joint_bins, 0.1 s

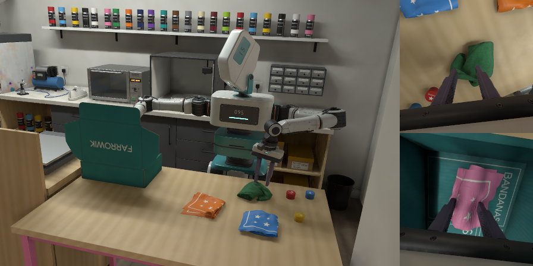R joints 77 85 -82 100 -92 86 -75, 390 -490 24, 0 0 -100, 100 1 0, 52. L joints 107 45 -105 112 -77 79 51, 413 165 88, -2 -8 -100, -24 -97 8, 43. Torso joints 329. Base. Camera 1768 224 747, -92 -24 -32, -27 96 4

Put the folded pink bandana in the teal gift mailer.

128 128 128 128 128 128 128 128 128 128 128 128 128 128 128 87 128 128 128 128
